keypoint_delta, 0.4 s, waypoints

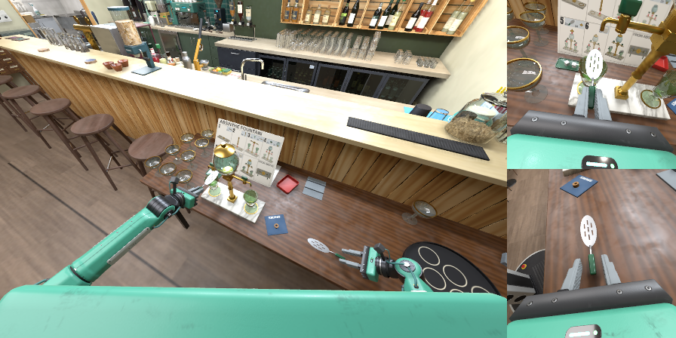R 387 787 205, -67 63 41, 53 1 85, 36. L -258 665 465, 39 52 76, 89 0 -46, 11. Base. Camera 817, 0 74 67, 100 0 0

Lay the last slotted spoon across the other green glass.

R492514504499499500498498501 L501502502490499505510499495 B500500500
